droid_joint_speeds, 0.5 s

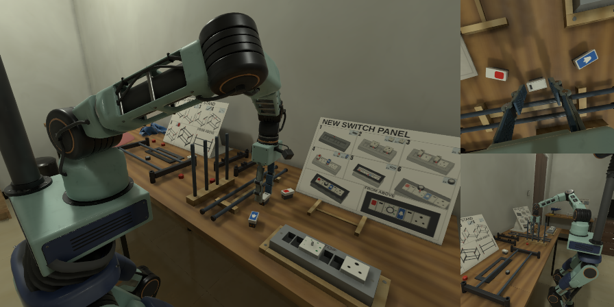R joints 73 65 70 107 -69 66 111, 461 -197 42, -1 0 -100, -100 -7 1, 57. Torso joints 338. Base. Camera -124 -544 445, 71 61 -36, 65 -76 1

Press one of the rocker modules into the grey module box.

[0.00, 0.00, 0.00, 0.00, 0.00, 0.00, 0.00, 0.76, 0.000, 0.000, 0.000, 0.000]
